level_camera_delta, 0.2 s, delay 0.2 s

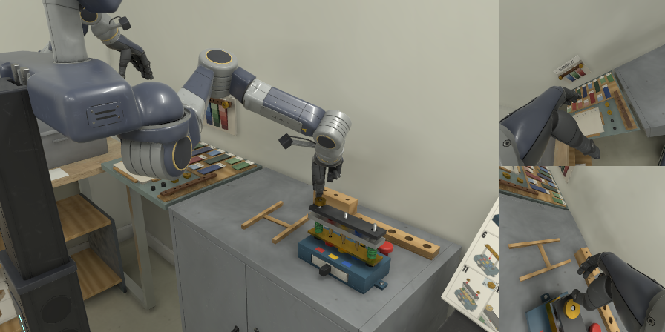R 172 495 962, 0 100 0, 12 0 99, 33, tips 16 28 123, 24 76 125, 7 76 125, -10 40 66, -21 39 60. L -352 253 1258, 0 100 -1, -54 0 -84, 96, tips 15 12 123, 21 -106 124, 4 -106 125, -13 -107 122, -28 -104 102. Base. Camera 1555, -1 40 92, 100 2 0

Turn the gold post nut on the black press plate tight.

R511501483500500500509t495490501i500500500m500500500r500500499l500500500 L500500499500500500500 B500500500
